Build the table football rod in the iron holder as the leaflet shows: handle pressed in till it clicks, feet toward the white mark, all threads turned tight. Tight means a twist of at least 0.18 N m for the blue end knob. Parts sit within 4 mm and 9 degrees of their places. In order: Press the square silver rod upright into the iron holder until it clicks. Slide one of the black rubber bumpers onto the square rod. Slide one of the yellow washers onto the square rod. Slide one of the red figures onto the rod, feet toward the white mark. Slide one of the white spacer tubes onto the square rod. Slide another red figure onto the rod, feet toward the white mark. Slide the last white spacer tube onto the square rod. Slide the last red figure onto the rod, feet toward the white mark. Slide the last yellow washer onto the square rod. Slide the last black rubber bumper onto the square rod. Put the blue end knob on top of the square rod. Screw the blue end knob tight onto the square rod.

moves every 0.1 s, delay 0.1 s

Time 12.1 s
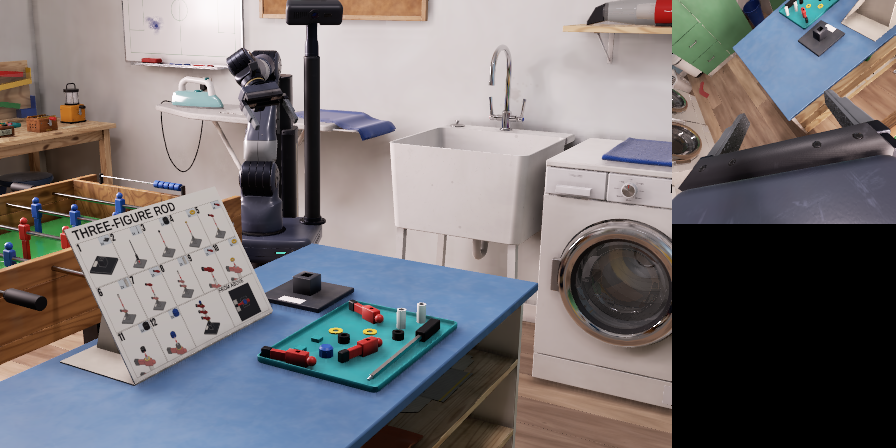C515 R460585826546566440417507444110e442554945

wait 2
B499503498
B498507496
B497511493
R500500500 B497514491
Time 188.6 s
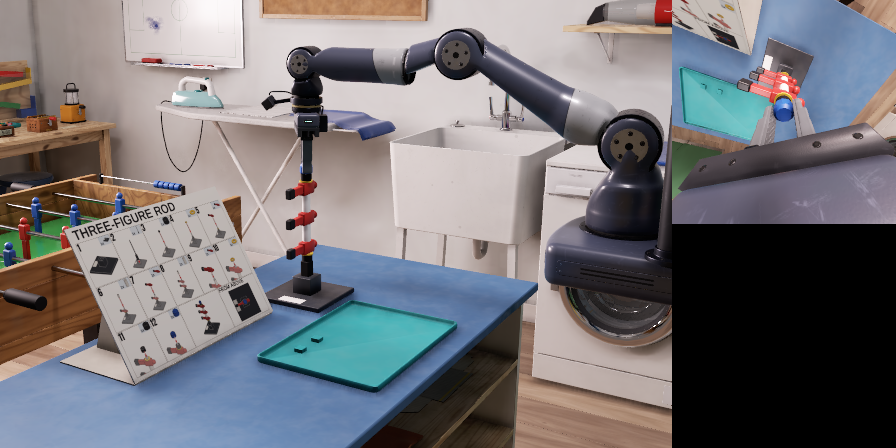C515 R484593709500600500490500599027e563527677

hold
hold
R501499500500500500510
hold
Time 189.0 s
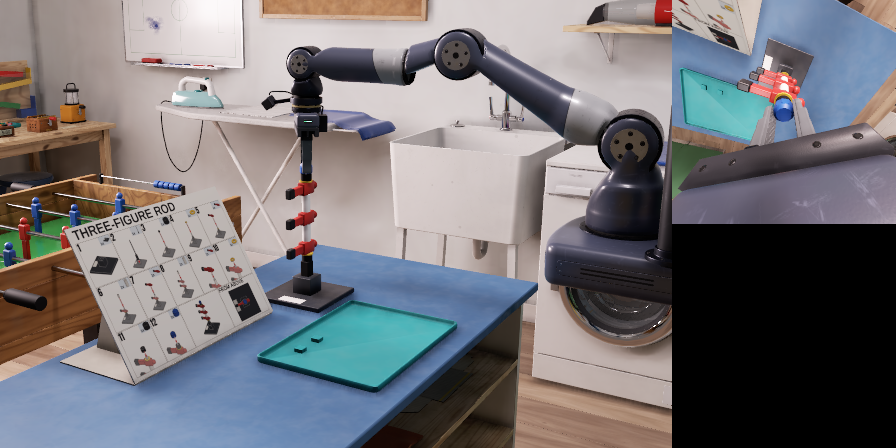C515 R484593709500600500490500599027e563527678

hold
R502499500
R502499500500496500500
R501499500500476500500
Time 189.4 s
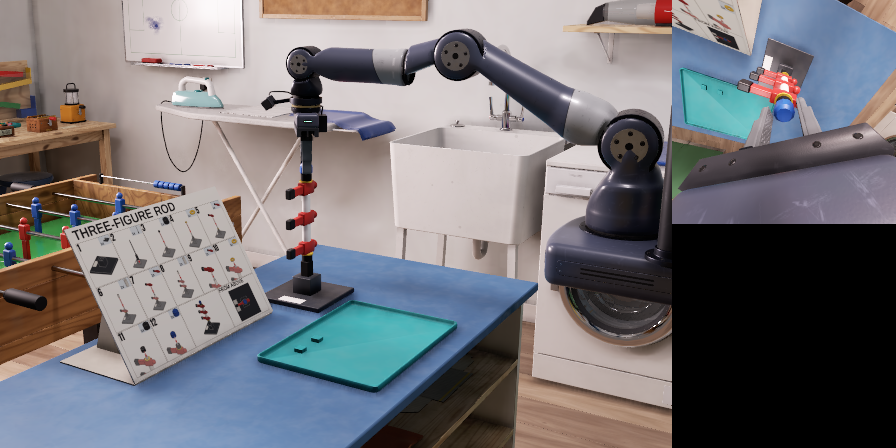C515 R484593709500600500490500599037e563527677

R501500500500456500500
R501499500501447500500
R502499500501445501500
R502499500500445500500
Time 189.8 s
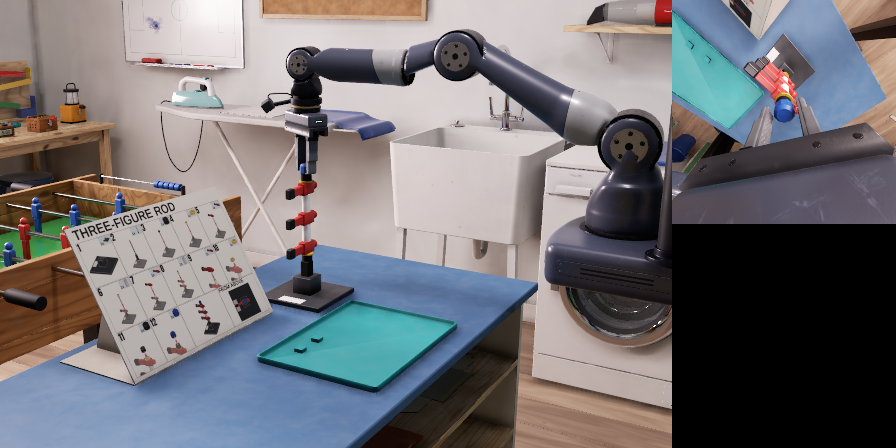C515 R484593709500600500439500579037e562527677

R502499500500445500500
R501500500500445500500
R502499500501445500500
R502499500501445500500
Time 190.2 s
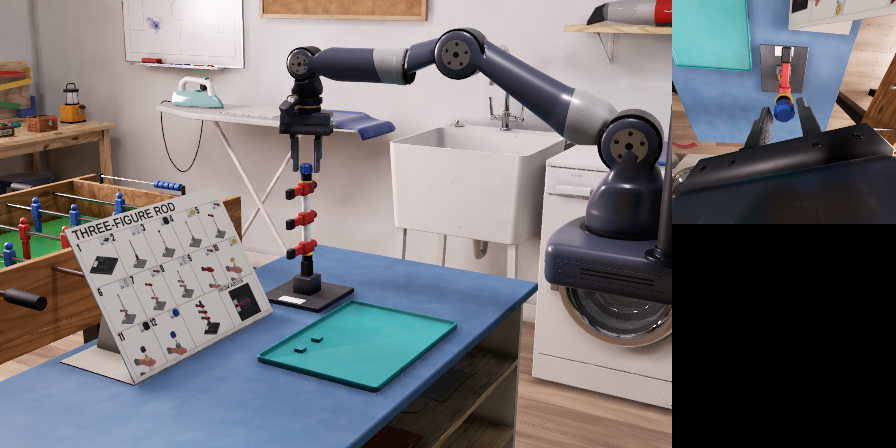C515 R484593709500600500400500507037e563527677

R501498500500444500500
R501499500500445500500
R501500500501444500500
R502499500501444500500
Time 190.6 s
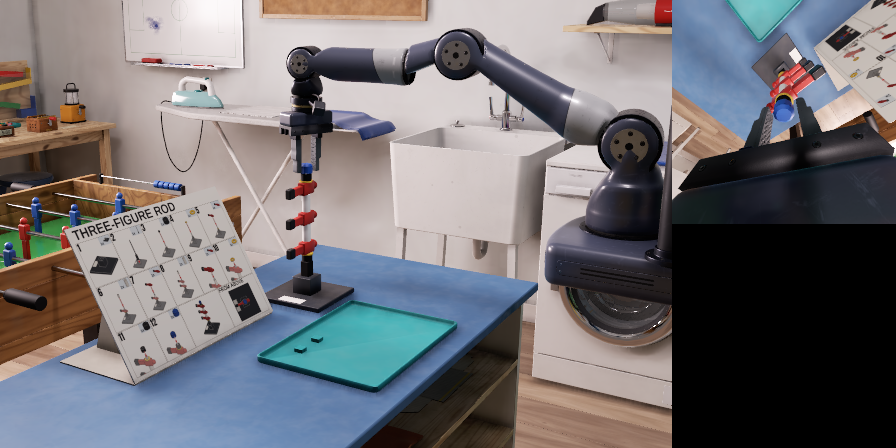C515 R484593709500600499427500431037e563527678

R502499500501445499500
R501499501501446500500
R501499500500445500500
R502499500500444500500
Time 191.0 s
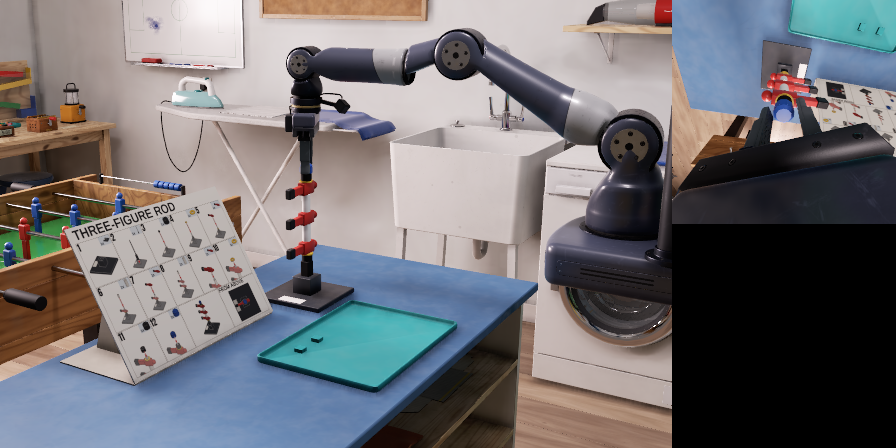C515 R484593709500600500502500400037e563527677

R502500500501444500500
R501499500501444500500
R501499500501444500500
R501499500500445500500
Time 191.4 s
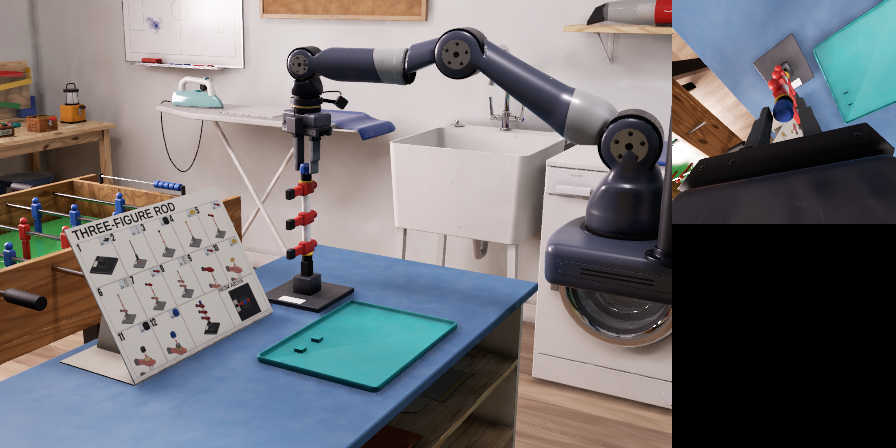C515 R484593709500600500576500435037e563526677

R502499500500445500500
R502499500501444500500
R501499500501444500500
R501499500501444500500
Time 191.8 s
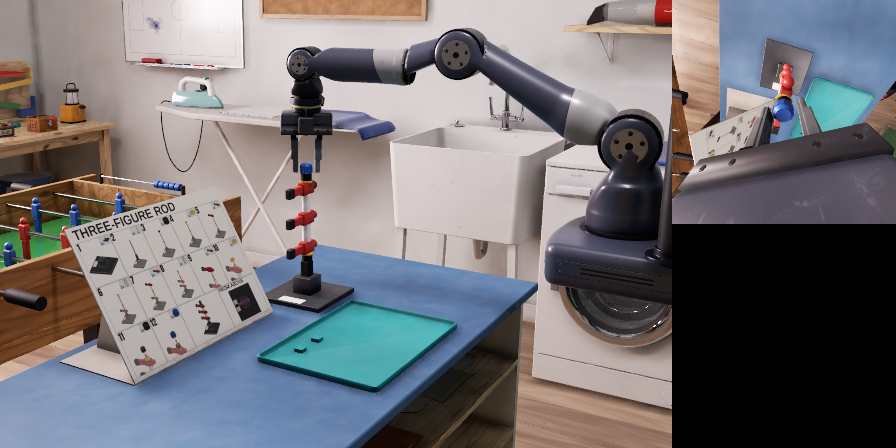C515 R484593709500600500599500513037e563526677

R501499500500448500500
R501498500500468500500
hold
R502499500500498500500
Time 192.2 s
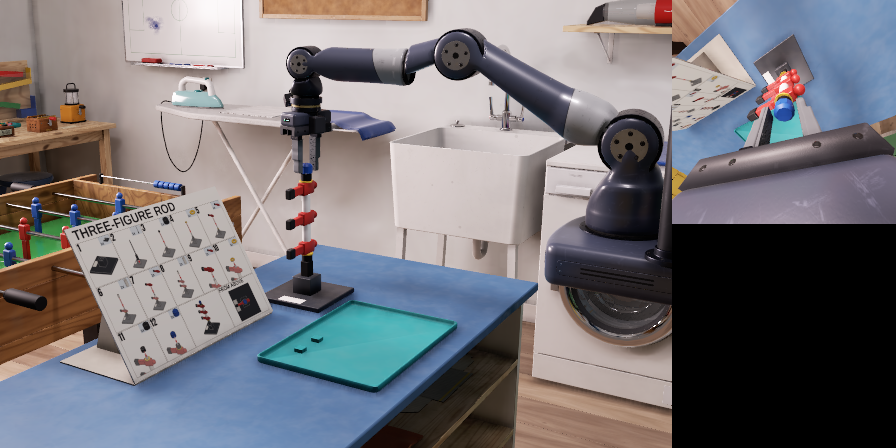C515 R484593709500600500568500573037e562527677

R502499500500500500483
hold
hold
hold
